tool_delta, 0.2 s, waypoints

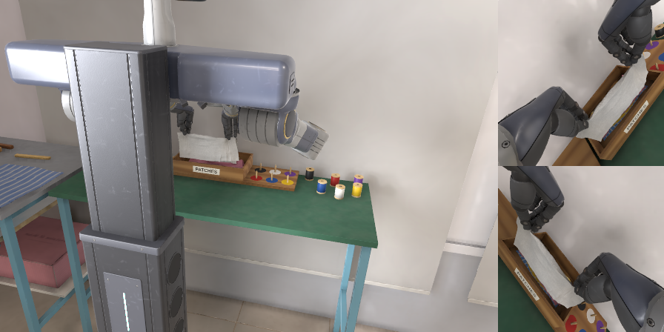R -63 445 1304, 4 99 17, -12 -16 98, 0, tips 13 40 124, 20 48 125, 4 49 125, -13 47 122, -28 49 109. L -225 444 1342, 4 99 17, -55 16 -82, 0, tips 14 -37 126, 20 -50 125, 4 -47 126, -13 -47 122, -28 -49 109. Base. Camera 631, 1 40 92, 100 -4 0

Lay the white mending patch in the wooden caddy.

R500498514499500500501t504520492i500489495m500496498r500500500l500500500 L501502514501500500500t503476491i499512495m500505497r500500500l500500500 B500500500
